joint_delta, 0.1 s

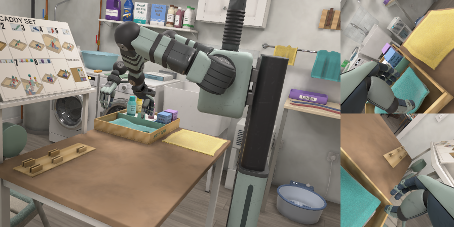R joints 112 10 2 65 -41 -38 -61, 587 -139 122, 1 0 -100, 16 99 0, 21, tips 13 23 105, 20 56 106, 5 57 105, -8 34 56. L joints 109 7 59 103 19 -14 -87, 378 -108 126, -1 -2 -100, 17 98 -2, 54, tips 12 -6 104, 18 -72 105, 3 -73 105, -11 -73 102. Torso joints 750. Base. Camera -12 1128 480, 22 -94 -25, -96 -25 12

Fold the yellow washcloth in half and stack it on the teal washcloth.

R513500497511499499502507t500495500i500505500m500504500r499500500 L508491502498509498509501t500501500i500500500m500500500r500500500
